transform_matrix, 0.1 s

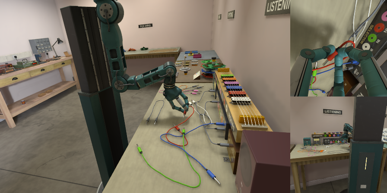R 374 161 71, 52 24 -82, 81 15 56, 6, tips 0 -17 153, 6 3 149, -8 5 150. Base. Camera 705 -618 505, -57 73 -38, 81 58 -10
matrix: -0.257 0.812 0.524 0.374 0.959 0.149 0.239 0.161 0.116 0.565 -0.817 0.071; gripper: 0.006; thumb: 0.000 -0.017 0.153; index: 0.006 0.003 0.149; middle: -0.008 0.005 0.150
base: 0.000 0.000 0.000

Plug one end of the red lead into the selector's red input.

matrix: -0.546 0.671 0.502 0.378 0.838 0.449 0.311 0.177 -0.017 0.591 -0.807 0.071; gripper: 0.000; thumb: 0.000 0.005 0.142; index: -0.010 -0.005 0.137; middle: 0.009 -0.005 0.137
